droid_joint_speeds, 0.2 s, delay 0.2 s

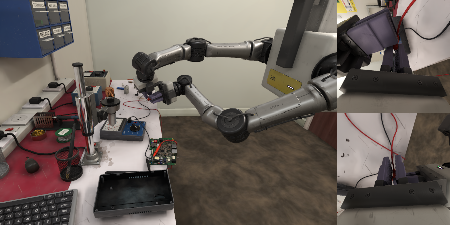R joints 89 7 -95 52 -104 107 107, 654 -114 95, -7 -44 -89, -89 -38 26, 11. L joints 55 -8 -68 75 -28 -97 159, 629 -74 84, 89 39 -25, -30 5 -95, 9. Torso joints 182. Base. Camera 671 746 438, -13 -88 -45, -99 12 5

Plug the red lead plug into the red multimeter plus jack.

[0.16, -0.14, -0.19, -0.10, 0.26, -0.02, 0.02, 0.47, -0.01, 0.00, -0.01, -0.01, 0.00, 0.00, 0.01, 1.00, 0.006, 0.000, 0.000, 0.00]
